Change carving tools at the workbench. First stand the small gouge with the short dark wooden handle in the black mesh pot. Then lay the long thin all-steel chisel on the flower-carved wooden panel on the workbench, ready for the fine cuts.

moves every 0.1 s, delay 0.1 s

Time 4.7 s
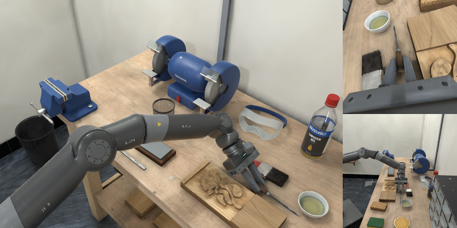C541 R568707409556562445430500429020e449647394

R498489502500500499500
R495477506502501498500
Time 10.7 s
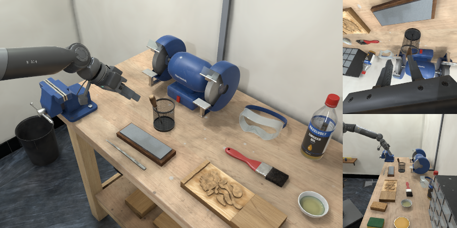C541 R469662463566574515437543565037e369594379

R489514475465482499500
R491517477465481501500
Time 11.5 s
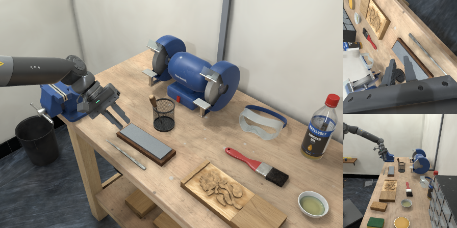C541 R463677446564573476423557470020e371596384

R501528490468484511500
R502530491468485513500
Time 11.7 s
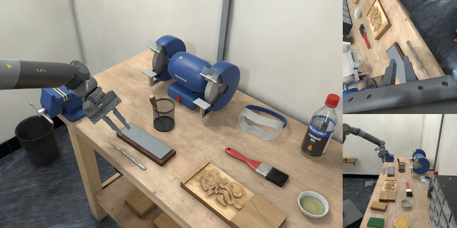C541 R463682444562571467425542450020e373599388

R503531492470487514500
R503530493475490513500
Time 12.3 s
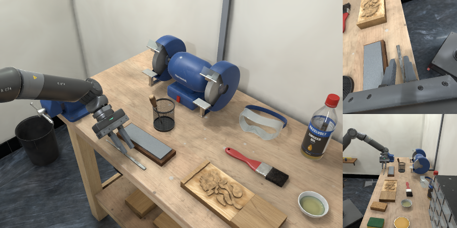C541 R464700441556565448432500426020e381611400

R500502500
hold
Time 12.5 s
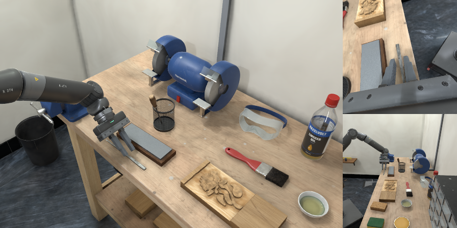C541 R465701440556565448432500426020e381612401

hold
R500501500
R501503501
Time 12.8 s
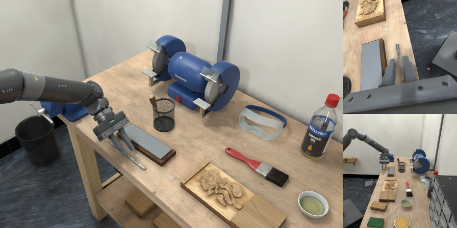C541 R465701440556565449432500426020e381612401

R501505501
R501505501
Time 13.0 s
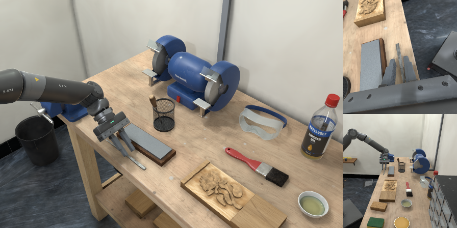C541 R465702441556565449432500426020e381612401

R500505501
R500505500
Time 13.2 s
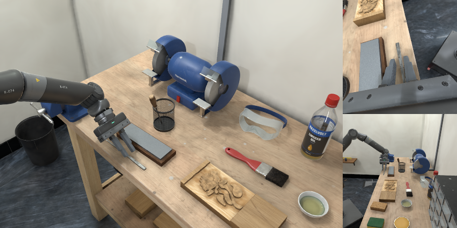C541 R465703441556565448432500426020e381613402

R500506500
R501506500
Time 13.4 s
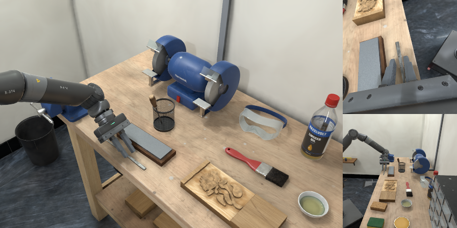C541 R465704441556565449432500426020e381613402

R500506500
R500506500
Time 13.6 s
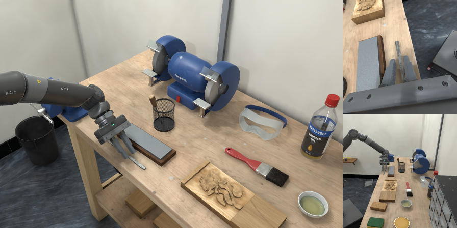C541 R465705441556565449432500426020e381614403

R500506500
R500505500
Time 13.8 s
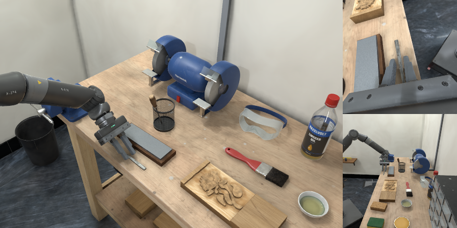C541 R465707441556565449432500426020e381614403

R500504500
R500504500
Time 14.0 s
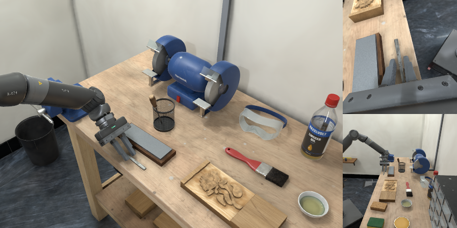C541 R465708441556565449432500426020e382615404

R500504500
R500500500
hold
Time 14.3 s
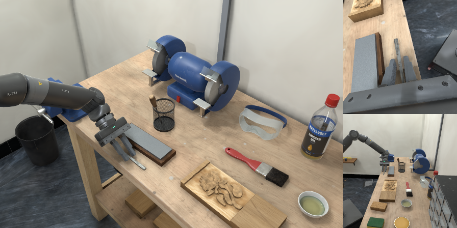C541 R465708441556565448432500427020e382615404

hold
R500500500500500500500
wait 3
R500499500500500500480
hold
hold
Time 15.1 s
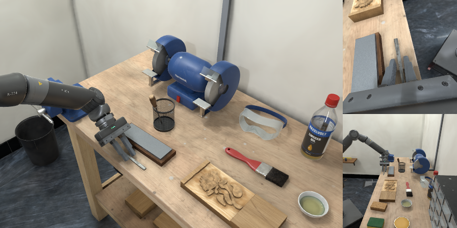C541 R465708441556565448432500426020e381615404

hold
hold
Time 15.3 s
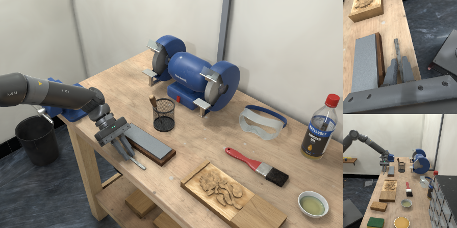C541 R465708441556565448432500426010e381615404

hold
hold
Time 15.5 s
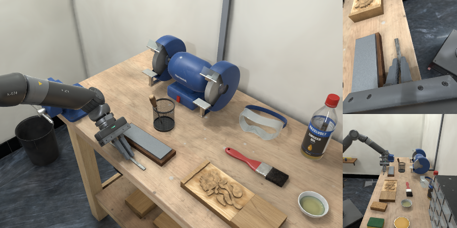C541 R465708441556565448432500426007e381615404

hold
R502491499
R505481497
R515473491
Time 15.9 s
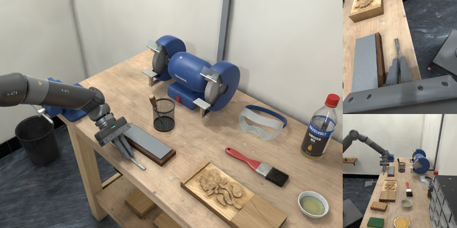C541 R465707441556565448432500426007e382615404

R526473485
R536476479
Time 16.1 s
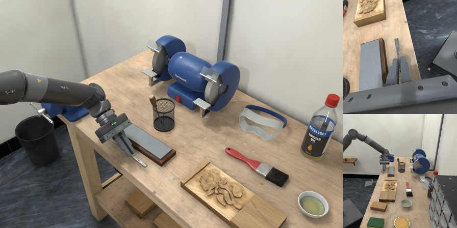C541 R467702440556565449432500426007e382612401

R540482477
R542488475
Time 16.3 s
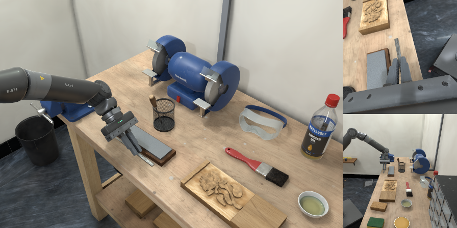C541 R474697435556565448432500426007e386609399

R544491475
R544493474
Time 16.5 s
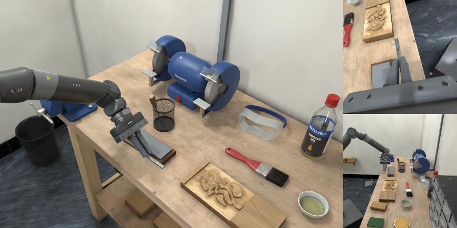C541 R483694430556565448432500427007e389608397

R544495475500501500500
R543497474
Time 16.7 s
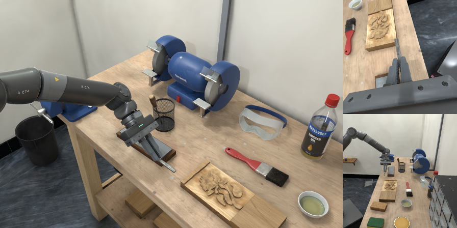C541 R492693425556565448432500427007e394607396

R544497474500501500500
R544498474500501499500
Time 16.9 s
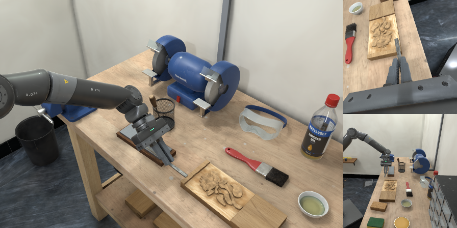C541 R500692420555565447431500427007e399607395

R544499475
R543501475500501500500
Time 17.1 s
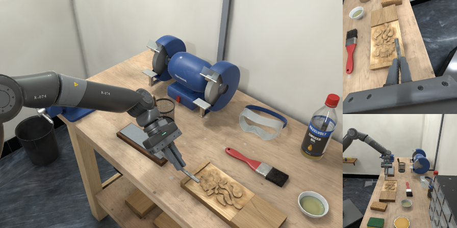C541 R509692414555565447431500428007e404608394

R544502474e526510499
R544504475500501500500
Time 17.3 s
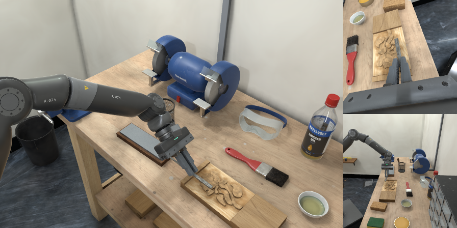C541 R518692409555564446430500428007e409609394

R543504476500501499500
R540505476
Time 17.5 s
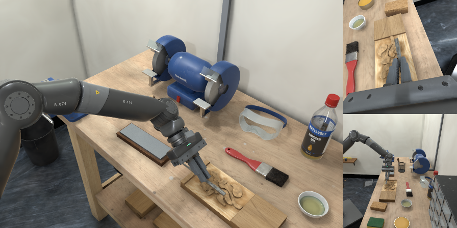C541 R527692404554565446430500429007e415612394

R536506478
R531508482501500500500
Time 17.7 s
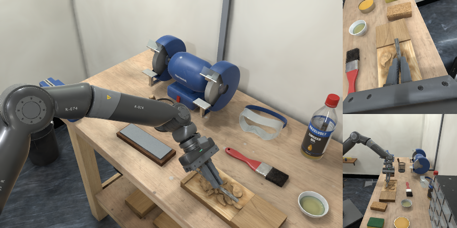C541 R535693399554564445429500430007e420614393

R527509484
R522510487500500500500
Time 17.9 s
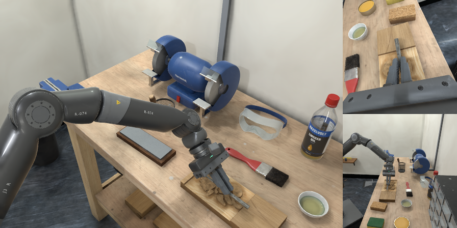C541 R542695395554564446429500430007e425616392

R516510490
R509510495
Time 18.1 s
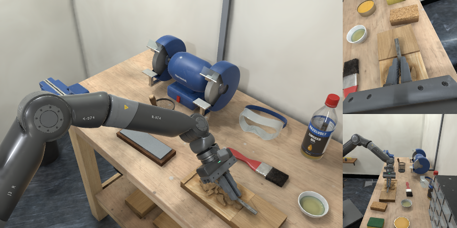C541 R547697392554565446429500430007e429619391

R504509497
R502506499
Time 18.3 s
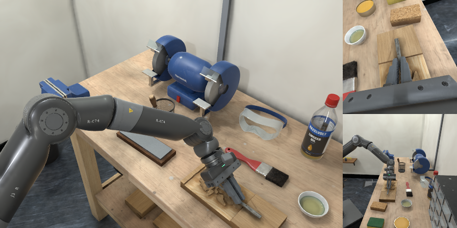C541 R549699391554564446429500430007e431620392

hold
hold
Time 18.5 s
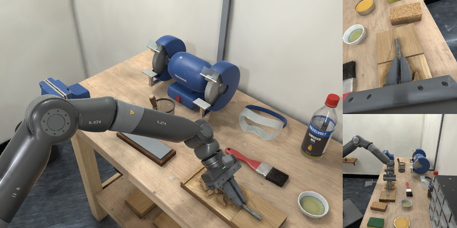C541 R549701391554564446429500430007e432621392

R500501500500500500523
hold
hold
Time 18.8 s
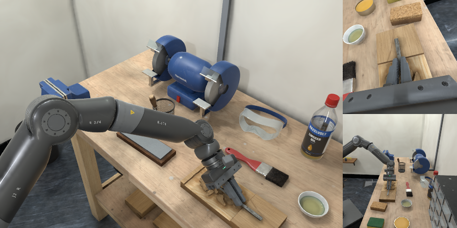C541 R549701391554564446429500430007e432621392

hold
hold
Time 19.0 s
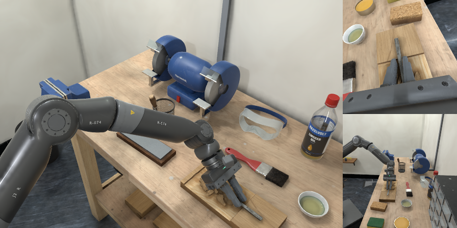C541 R549701391554564446429500430020e432621392

hold
R500498500
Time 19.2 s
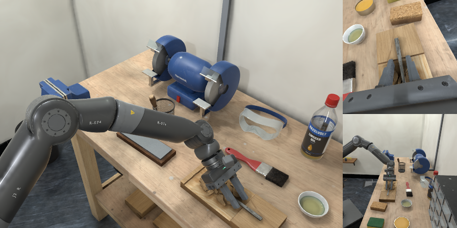C541 R549701391554564446429500430030e432621392

R499489501
R497478503500500500530
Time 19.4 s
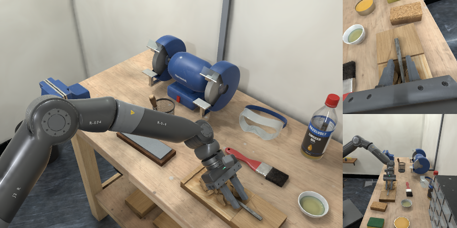C541 R549701391554564446429500430030e432621392

R492465508
R487456513
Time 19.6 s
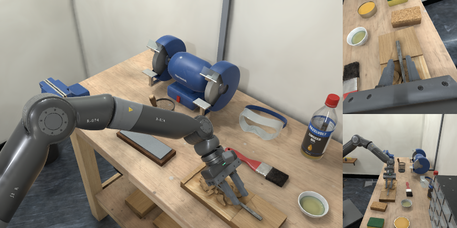C541 R549695391554564446429500430030e431619391

R483452518
R481455520
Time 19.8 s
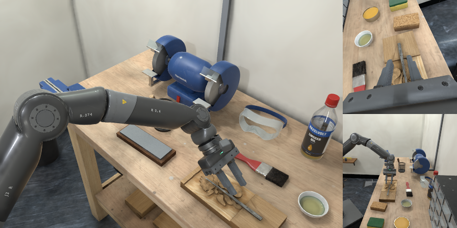C541 R546686394554564446429500430039e428615389

R483465517
R487474513
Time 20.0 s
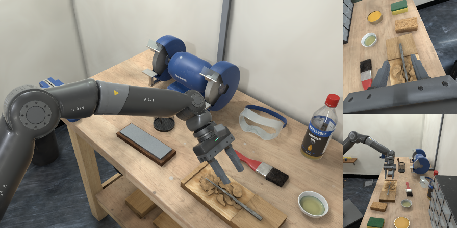C541 R542677398554564446429500430057e424612388

R494487506
hold
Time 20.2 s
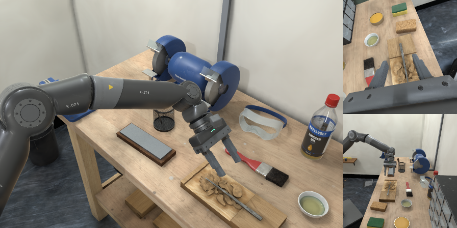C541 R539673401554564446429500430060e422610387

R500500500
hold
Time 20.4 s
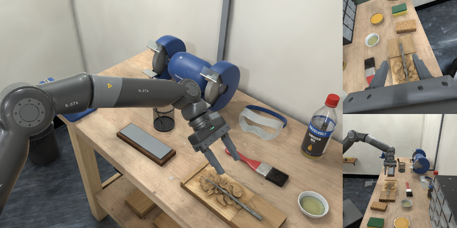C541 R539672401554564446429500430060e422609387

hold
hold
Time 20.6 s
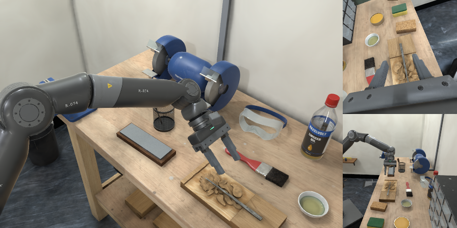C541 R539672401554564446429500430060e422609387

hold
hold
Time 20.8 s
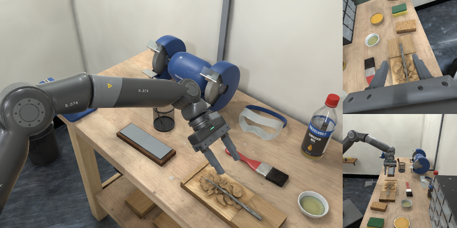C541 R539672401554564446429500430060e422609387

hold
hold
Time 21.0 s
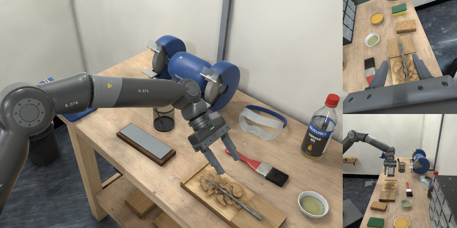C541 R539672401554564446429500430060e422609387

done
